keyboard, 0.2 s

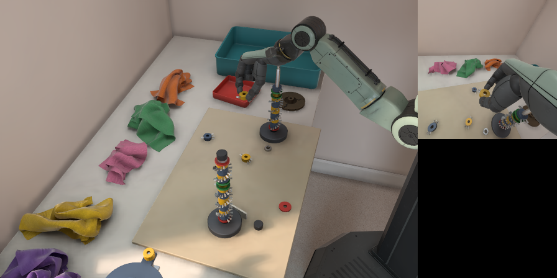R 71 709 966, -30 93 -19, -55 -1 83, 11, tips 20 34 148, 21 76 150, 8 54 76, -13 51 68. Camera 960, -3 68 73, 100 5 0

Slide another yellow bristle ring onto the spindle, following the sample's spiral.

> d29 r31 w16 x11
